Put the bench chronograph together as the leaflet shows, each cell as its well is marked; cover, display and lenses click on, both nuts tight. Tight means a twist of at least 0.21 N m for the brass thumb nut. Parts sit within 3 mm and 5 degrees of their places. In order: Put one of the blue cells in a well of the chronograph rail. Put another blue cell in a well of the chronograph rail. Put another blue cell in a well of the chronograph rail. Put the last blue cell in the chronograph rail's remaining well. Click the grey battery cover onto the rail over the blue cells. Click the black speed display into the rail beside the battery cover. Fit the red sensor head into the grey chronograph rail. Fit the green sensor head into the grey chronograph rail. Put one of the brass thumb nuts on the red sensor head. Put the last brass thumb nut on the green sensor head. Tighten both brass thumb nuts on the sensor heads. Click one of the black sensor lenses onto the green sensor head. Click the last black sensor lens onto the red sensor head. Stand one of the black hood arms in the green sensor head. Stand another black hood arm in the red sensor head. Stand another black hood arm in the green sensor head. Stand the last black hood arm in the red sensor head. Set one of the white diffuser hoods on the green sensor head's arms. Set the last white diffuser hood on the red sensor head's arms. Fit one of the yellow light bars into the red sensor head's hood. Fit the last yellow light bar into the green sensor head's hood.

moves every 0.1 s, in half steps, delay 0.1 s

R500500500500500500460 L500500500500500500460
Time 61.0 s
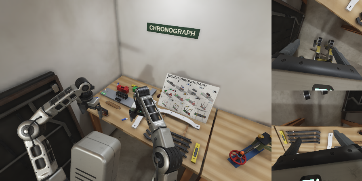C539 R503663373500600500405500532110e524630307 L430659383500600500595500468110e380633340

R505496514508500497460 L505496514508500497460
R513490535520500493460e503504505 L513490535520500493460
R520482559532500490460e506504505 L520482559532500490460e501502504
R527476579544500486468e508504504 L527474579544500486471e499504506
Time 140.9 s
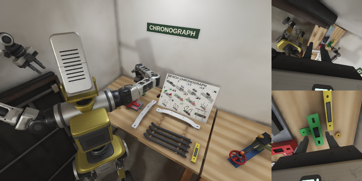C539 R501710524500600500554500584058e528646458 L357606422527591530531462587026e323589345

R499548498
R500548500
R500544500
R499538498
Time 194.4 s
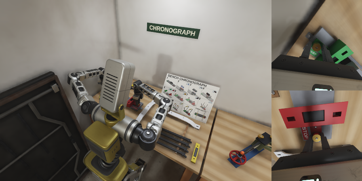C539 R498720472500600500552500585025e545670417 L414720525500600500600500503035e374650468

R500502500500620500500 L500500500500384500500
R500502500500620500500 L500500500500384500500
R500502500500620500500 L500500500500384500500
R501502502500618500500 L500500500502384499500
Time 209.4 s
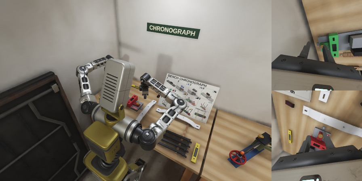C539 R513691466503596527498527404042e562658404 L424692539482597514548521415042e392637473

hold
L497500500
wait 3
R500498500 L500496500
R500488500e498492504 L500488500e501488502
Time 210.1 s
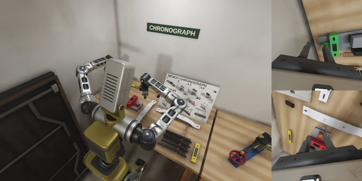C539 R513691466503596527498527404042e562658404 L424692539482597514548521415042e392637473

R500472500e500478503 L502474499e501472502
R500460500e498462501 L502460499e500462500
R500452500e498456501 L500450500e502458499
R500454500e498458501 L498454501e503458500
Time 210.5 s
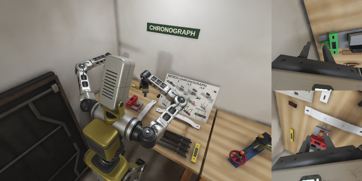C539 R513684466503596527498527404042e562654404 L424685539482597514548521415042e392632473

R500460500e498460501 L500460500e501460502
R500460500e498458501 L500460500e501460502
R500462500e498460501 L500462500e500460500
R500462500e498462501 L500462500e500462500
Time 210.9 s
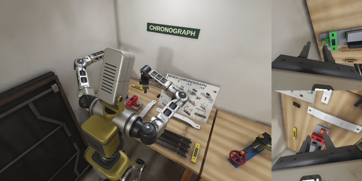C539 R513674466503596527498527404042e561644404 L424675539482597514548521415042e392623473

R500462500e498462501 L500462500e500462500
R500462500e500462500 L500464500e500462500
R500462500e500462500 L500464500e501462502
R500462500e500462500 L500462500e501462502
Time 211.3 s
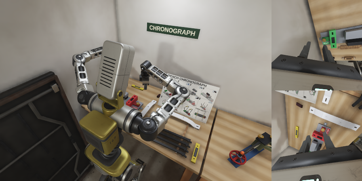C539 R513666466503596527498527404042e561636404 L424667539482597514548521415042e392614472

R500462500e500462500 L500460500e500462500
R500468500e500464500 L500468500e498464501
R500480500e503472500 L500480500e498470501
Le500486503
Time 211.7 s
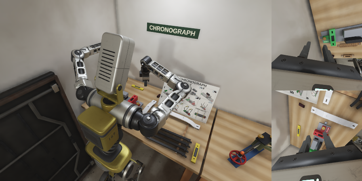C539 R513658466503596527498527404042e561628404 L424659539482597514548521415042e392606473

hold
hold
hold
hold
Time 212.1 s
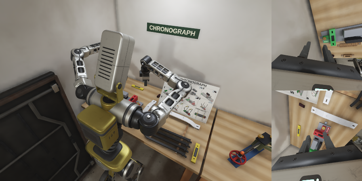C539 R513659466503596527498527404042e562626404 L424659539482597514548521415042e392605473

B499500498
B498500491
B497500480
R502500499 L503498500 B496500467
